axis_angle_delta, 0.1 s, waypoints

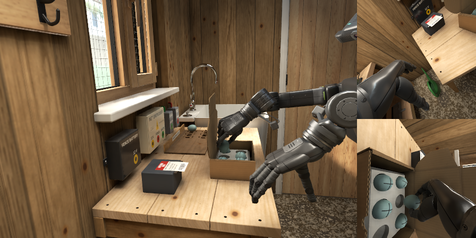R 573 28 901, 40 -41 -82, 71 70 0, 23, tips 16 20 124, 15 72 126, 7 44 65, -10 42 58, -22 41 52. L 420 436 918, 0 0 -100, -100 0 0, 96, tips 15 12 123, 21 -106 124, 4 -106 125, -13 -107 122, -28 -104 102. Base. Camera 512 968 1209, 24 -95 -21, -97 -24 -5

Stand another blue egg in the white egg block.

right position: 0.0 0.0 -0.2; rotation: 0.88 0.09 -0.47 0.2; gripper: 0.8; thumb: 0.0 0.7 -0.1; index: 0.1 -0.7 -0.1; middle: 0.0 0.0 0.0; ring: 0.0 0.0 0.0; little: 0.1 -0.1 0.1
left position: 0.0 0.0 0.0; rotation: 0.75 -0.66 0.10 0.1
base: 0.0 -0.1 0.0
